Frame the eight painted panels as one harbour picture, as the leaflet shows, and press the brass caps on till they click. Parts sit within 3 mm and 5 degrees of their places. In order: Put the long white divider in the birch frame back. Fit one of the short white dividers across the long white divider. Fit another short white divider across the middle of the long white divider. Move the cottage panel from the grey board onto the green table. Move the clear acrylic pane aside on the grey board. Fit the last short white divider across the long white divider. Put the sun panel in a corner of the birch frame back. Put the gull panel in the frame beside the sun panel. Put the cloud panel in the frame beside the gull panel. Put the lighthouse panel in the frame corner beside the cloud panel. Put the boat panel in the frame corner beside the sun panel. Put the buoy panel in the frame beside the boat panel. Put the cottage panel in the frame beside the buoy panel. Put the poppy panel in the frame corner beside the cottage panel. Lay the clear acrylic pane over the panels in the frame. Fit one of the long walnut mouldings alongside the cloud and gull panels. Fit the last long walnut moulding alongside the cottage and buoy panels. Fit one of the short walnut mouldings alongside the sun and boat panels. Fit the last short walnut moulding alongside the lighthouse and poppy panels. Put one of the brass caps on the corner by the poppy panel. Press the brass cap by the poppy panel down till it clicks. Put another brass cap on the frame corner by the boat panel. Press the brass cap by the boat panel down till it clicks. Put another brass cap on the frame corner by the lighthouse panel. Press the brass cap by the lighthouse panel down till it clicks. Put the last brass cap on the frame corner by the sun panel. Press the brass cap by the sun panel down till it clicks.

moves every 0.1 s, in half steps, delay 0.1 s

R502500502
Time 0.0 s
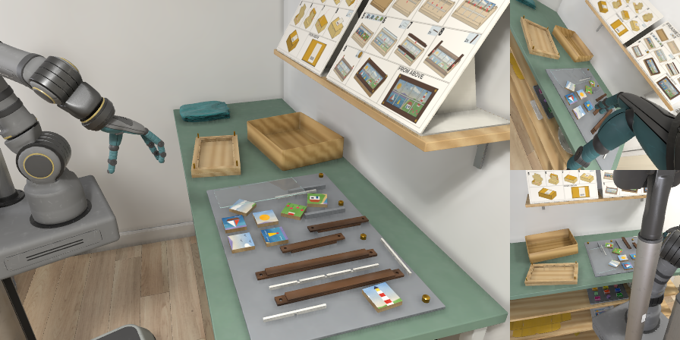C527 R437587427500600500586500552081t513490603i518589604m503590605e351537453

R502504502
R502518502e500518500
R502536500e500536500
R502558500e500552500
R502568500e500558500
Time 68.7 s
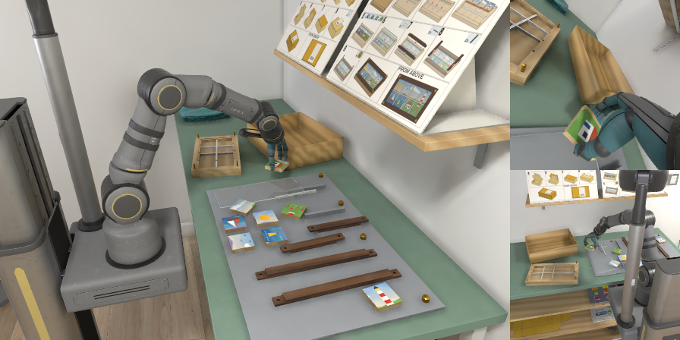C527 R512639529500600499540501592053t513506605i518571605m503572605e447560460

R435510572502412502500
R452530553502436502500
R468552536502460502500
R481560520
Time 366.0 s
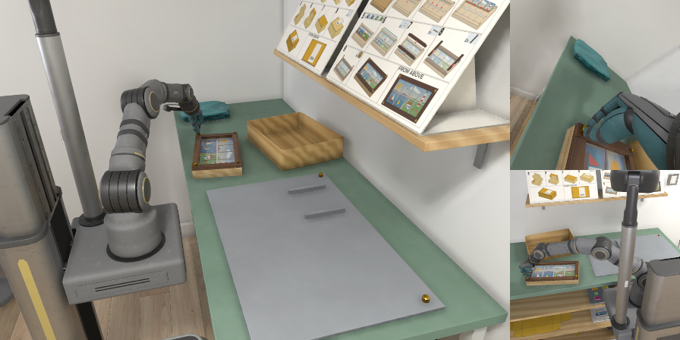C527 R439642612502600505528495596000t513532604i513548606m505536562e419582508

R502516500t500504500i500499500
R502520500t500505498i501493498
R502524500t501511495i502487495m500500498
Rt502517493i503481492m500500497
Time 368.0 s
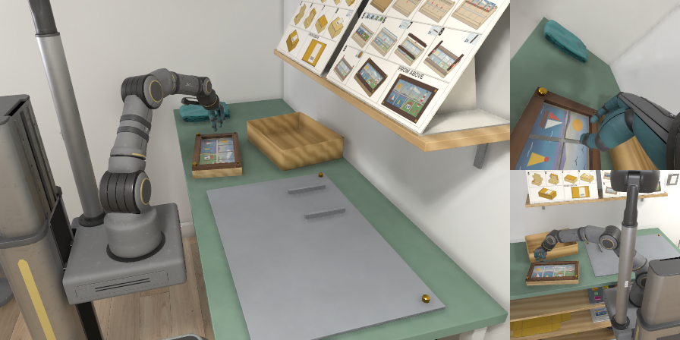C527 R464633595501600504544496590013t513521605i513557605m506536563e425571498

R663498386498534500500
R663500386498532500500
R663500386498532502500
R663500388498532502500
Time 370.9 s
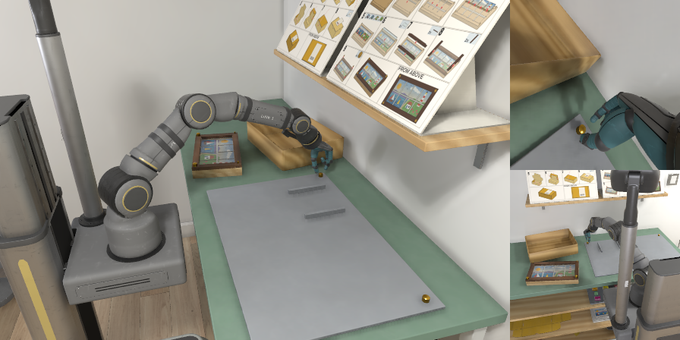C527 R550648534500600500588500548013t513521605i513558605m506536563e460581487

R500500498
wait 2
R500508498
R502518500
R502528500
R502532500
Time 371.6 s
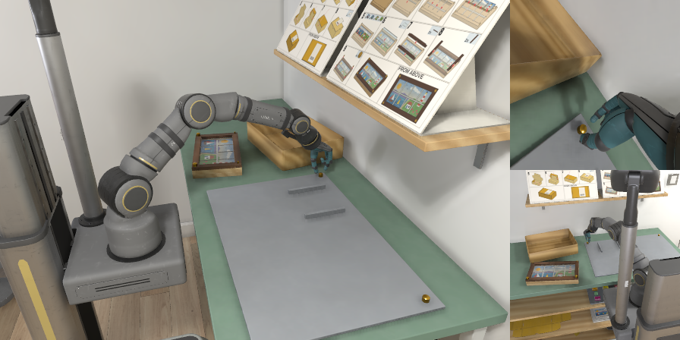C527 R550649534500600500588500548013t513521605i513558605m506536563e460581487

R500524498
hold
hold
Rt500504500i500497500
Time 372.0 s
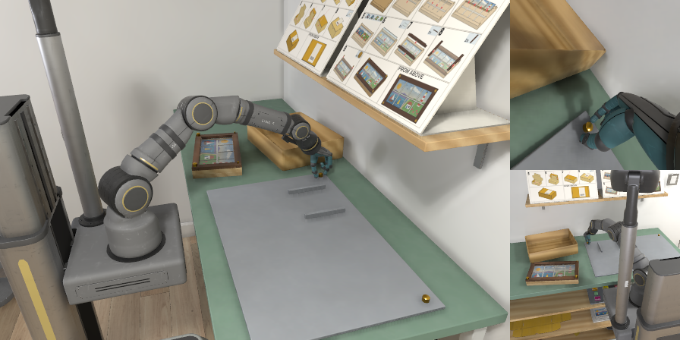C527 R550653534500600500588500548013t513521605i513558605m506536563e461582488

Rt500506500i500495500
R502502498498500500500i500495500
R502502500t500506500i500494500
Rt500506500i501494500
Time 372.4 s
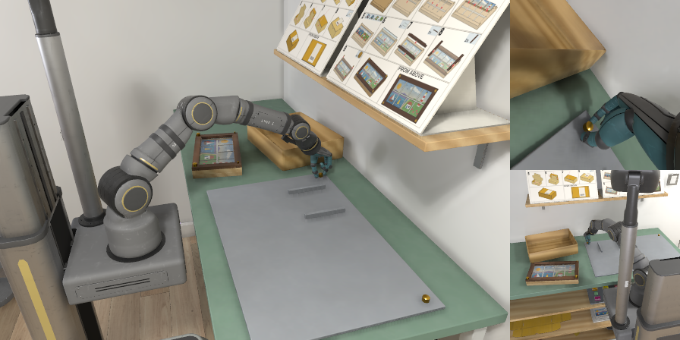C527 R550653534500600500588500548008t513524605i513554605m506536563e460582488

Rt500507500i501494500
Rt500504499i500497499
Rt501510497i501493497m500500498
Rt501514494i502488495m500500497
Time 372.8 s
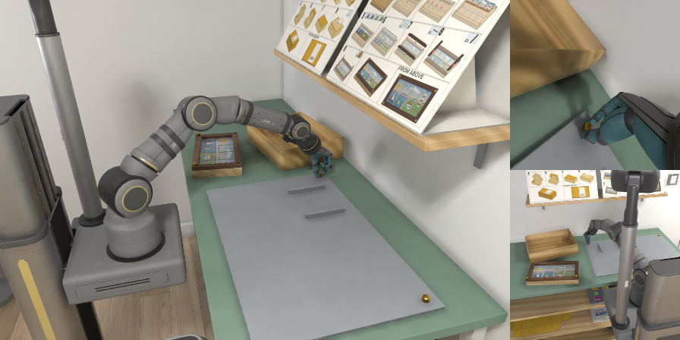C527 R550653534500600500588500548004t513527606i513550606m506536563e461583488

Rt501516494i502487495
Ri502486495m500500497
Rm500500497
Rt502515495
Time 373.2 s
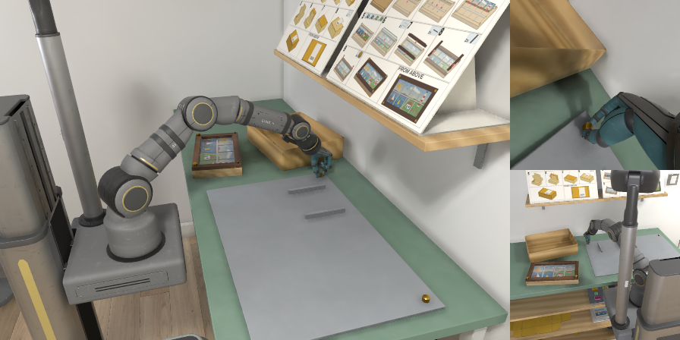C527 R550653534500600500588500548002t513528605i513549605m506537560e461583488

Rm500500497
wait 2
R500490498m500500498
R500476498
R500450498
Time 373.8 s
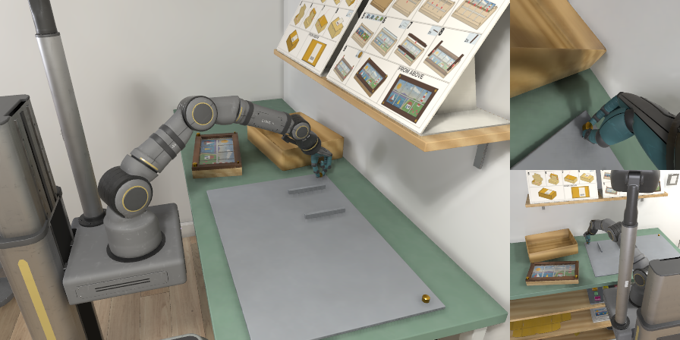C527 R550653534500600500588500548002t513528605i513549605m506537555e460583488

R492426501m500501498
R466418504500512500500
R433426510500526500500
R391448513500544498500
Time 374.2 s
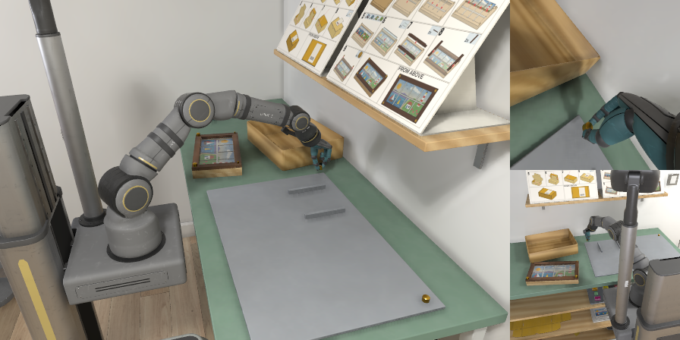C527 R549645535500600500588500547003t513528605i513549605m506538553e458580487

R357470517500556498500
R335486519501564496500e334458547
R327494518501570496500
R323496519501572496500
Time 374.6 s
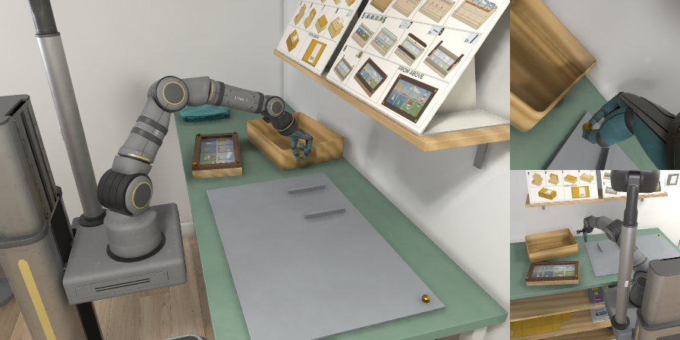C527 R531639538501600499597500525003t513528605i513549605m506538553e440571492

R323494519501572494500
R325494518499572494500
R328494518499570494500
R345496517499564496500
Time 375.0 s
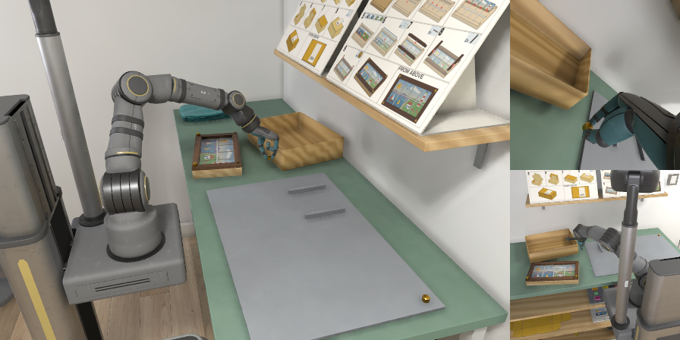C527 R505639541502600500599498489003t513528605i513549605m506538553e416570498

R367498515499554496500
R402506511500538498500
R438512507498524498500
R468514502
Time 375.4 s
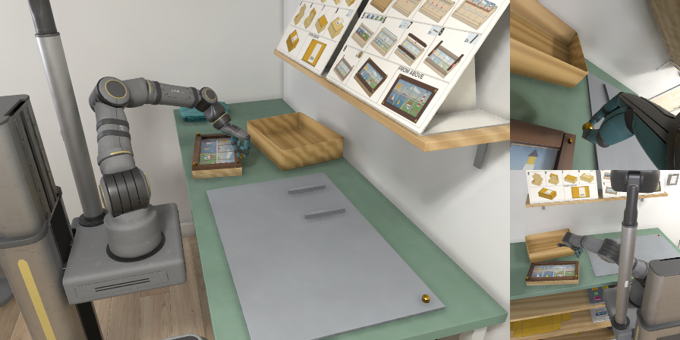C527 R484639544504600499592495461003t513528605i513549605m506538553e402574499

R488508500498506500500
R496504499
hold
hold
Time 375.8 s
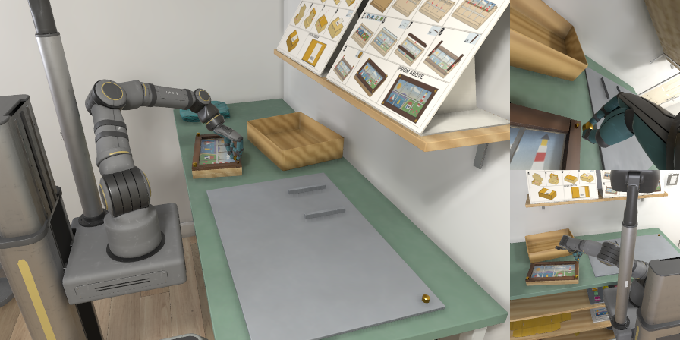C527 R479640544505600498589495456003t513528605i513549605m506538553e400576500

hold
R502500500
R505502503
R507504505
R507506507
R510506508
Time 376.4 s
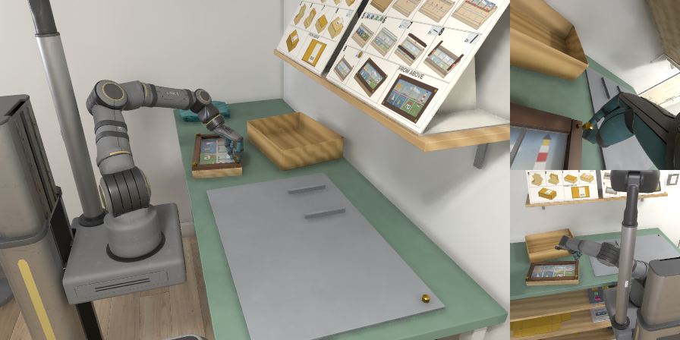C527 R480641545504600497589495455003t513528605i513549605m506538553e400576500

R510506508
R508508509
R507510507
R505512505
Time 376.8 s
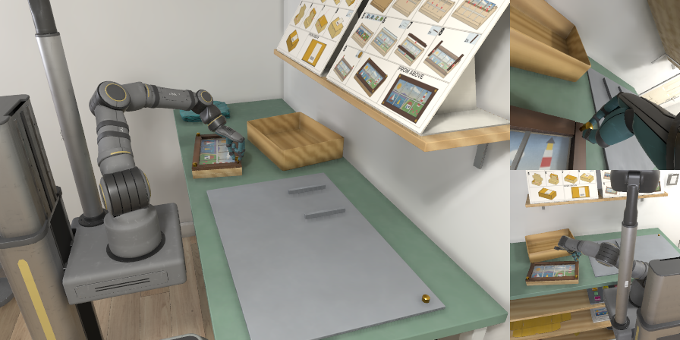C527 R481642546504600497589495455003t513528605i513549605m506538553e401577502

R504512501
R502512500
R502512498
R502498498
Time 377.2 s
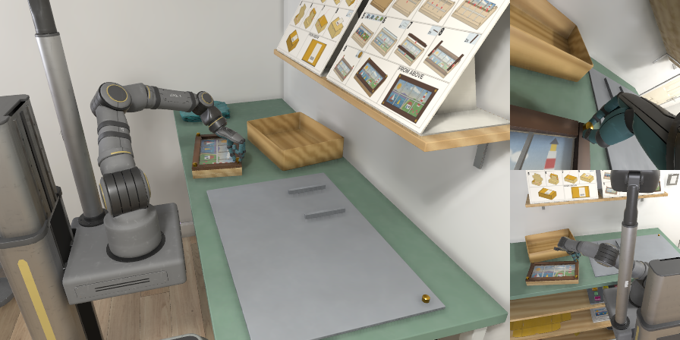C527 R481643547505600498589495456003t513528605i513549605m506538553e401578503

hold
hold
hold
hold
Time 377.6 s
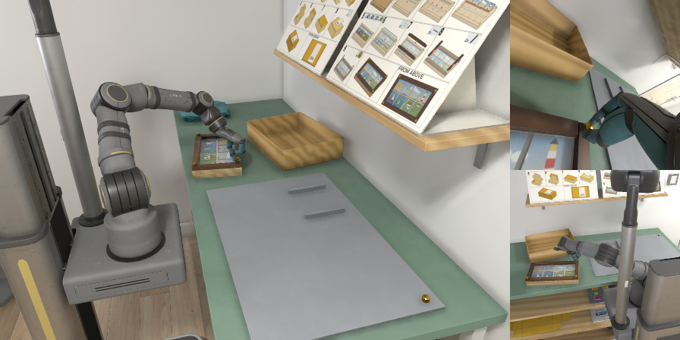C527 R481643547504600497589495456003t513528605i513549605m506538553e402578502

hold
R502500500
R504502499
R502502502
hold
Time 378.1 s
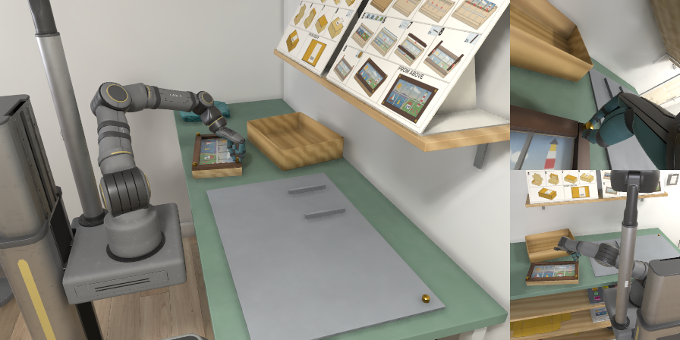C527 R481643547504600497589495455003t513528605i513549605m506538553e402578503

R500502500
R498500498
hold
R497500496t503514496
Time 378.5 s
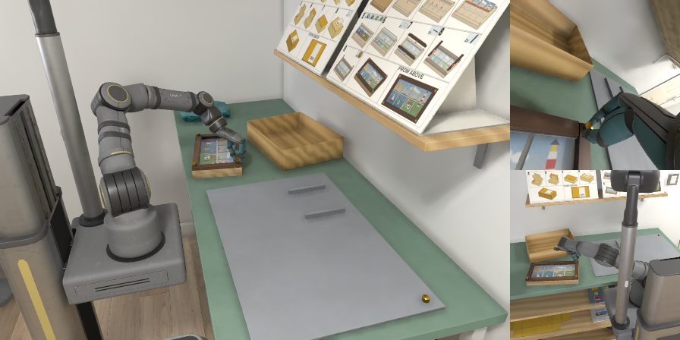C527 R481643547505600497589495455002t513529604i513550605m506538553e402578503

R499500496
R501500496
hold
R504500497
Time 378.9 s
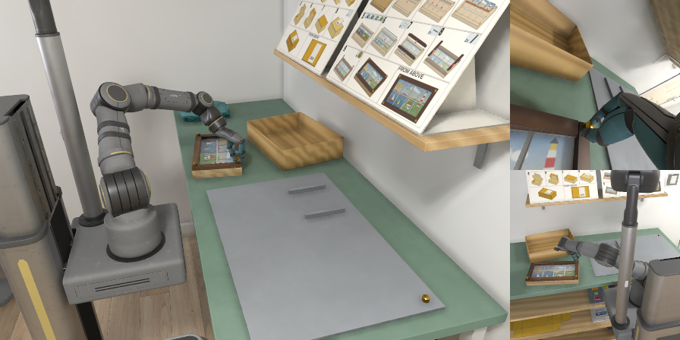C527 R481643547505600497589495455002t514529605i513550606m506538553e401578502

hold
R504500499
R504500501
hold
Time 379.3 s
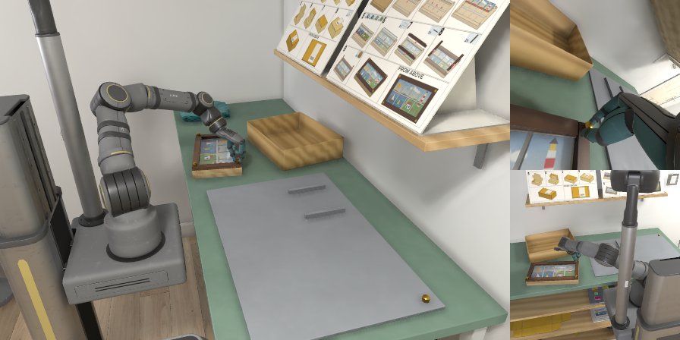C527 R481644547504600497589495455002t514529605i513550606m506538553e401578502

R502500500
Rt500514495
R500500498
hold
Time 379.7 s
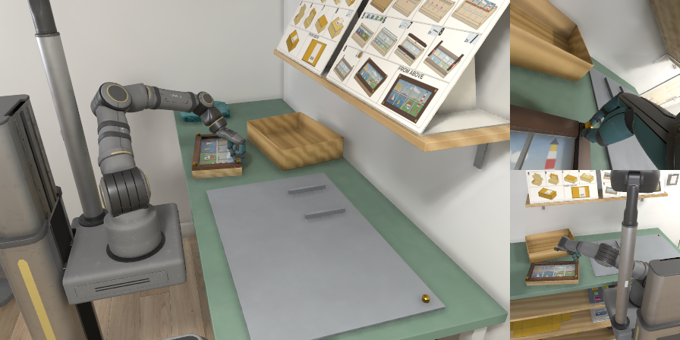C527 R481644547504600497589495455002t514529605i513550606m506538553e402578503

hold
hold
R502502500
R502504500
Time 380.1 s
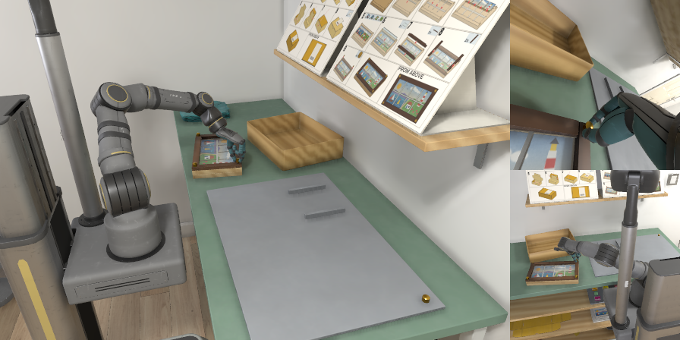C527 R481644547504600497589495455002t513529605i513550606m506538553e401578503

R502506500
R502508498
hold
hold
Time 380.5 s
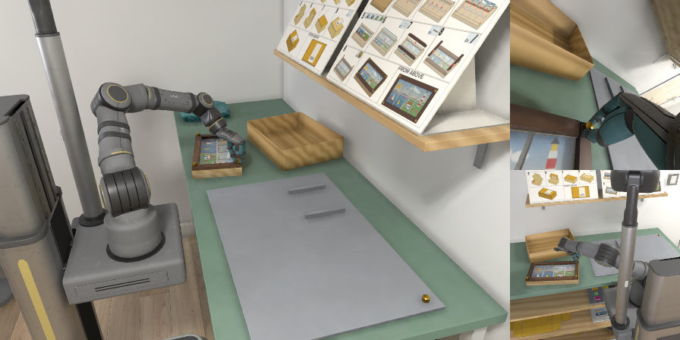C527 R481644547504600497589495455002t513529605i513550606m506538553e402579503

hold
Rt501510497i502489496
Rt500503499i500496499
Rt500499500i500501500
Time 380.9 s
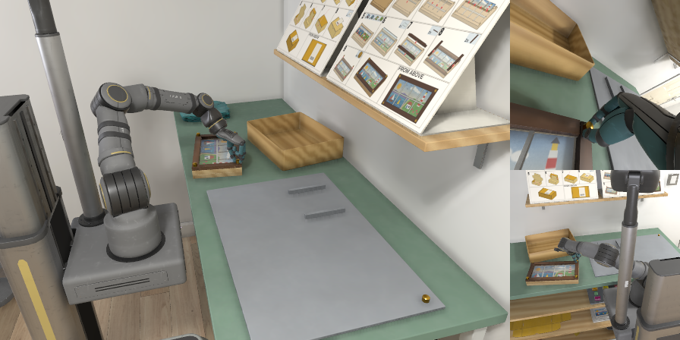C527 R481645547504600498589495455002t513529605i513550606m506538553e402579503

Ri500501500
Rt500498500i500501500
Rt500497500i500502500
Rt500495500i500503499
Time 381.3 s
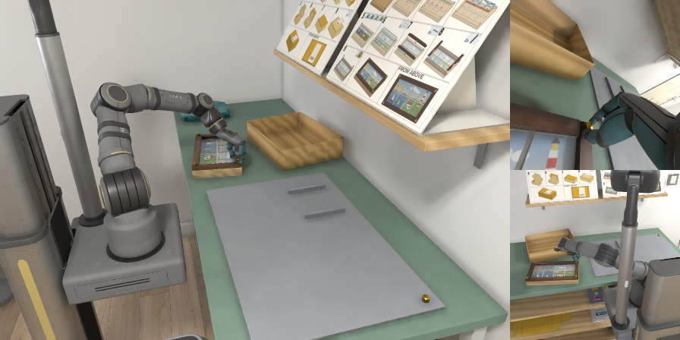C527 R481645547504600498589495455005t513528605i513552606m506538553e402579503

Rt500494500
hold
Rt500495500
R500500500t500496501
